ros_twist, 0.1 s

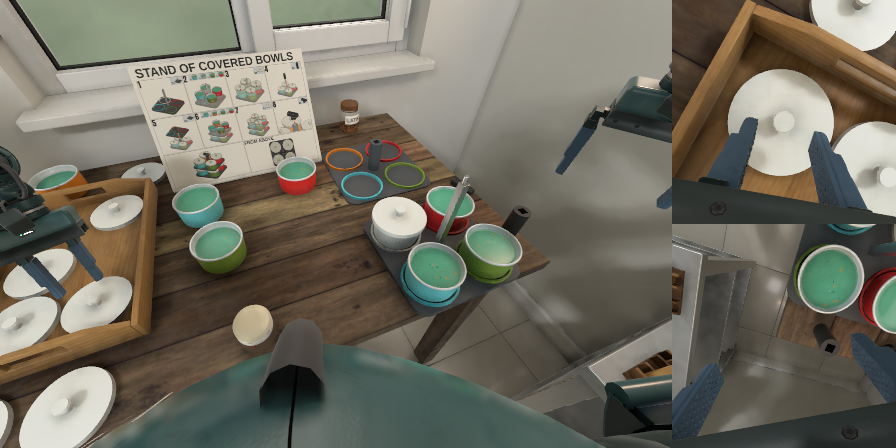R 369 -430 248, 0 0 -100, 70 71 0, 110. L 404 411 72, -37 -22 -90, -51 86 1, 45. Base. Camera 108 -9 491, 67 -7 -74, -11 -99 0

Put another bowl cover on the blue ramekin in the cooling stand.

right_twist: {linear: {x: 0.000, y: 0.000, z: 0.000}, angular: {x: 0.00, y: 0.00, z: 0.00}}
right_gripper: {position: 0.110}
left_twist: {linear: {x: -0.033, y: -0.015, z: -0.089}, angular: {x: -0.02, y: -0.08, z: 0.01}}
left_gripper: {position: 0.045}
cmd_vel: {linear: {x: 0.000, y: 0.000}, angular: {z: 0.00}}
